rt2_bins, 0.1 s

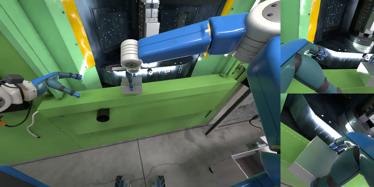R 570 45 123, 0 -1 -100, 100 1 0, 77, tips 15 3 125, 21 96 126, 4 96 126. L 476 269 183, 31 -77 -56, -95 -31 -9, 96, tips 15 12 123, 21 -106 124, 4 -106 125. Base. Head 0 43. Camera 138 2 451, 73 0 -68, 0 -100 0

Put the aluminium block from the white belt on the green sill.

0 139 130 121 128 128 138 89 128 128 128 128 128 128 128 128 128 128 128 128 128 128 128 0 128 128 128 128 128 128 128 128 128 128 128 128 128 128
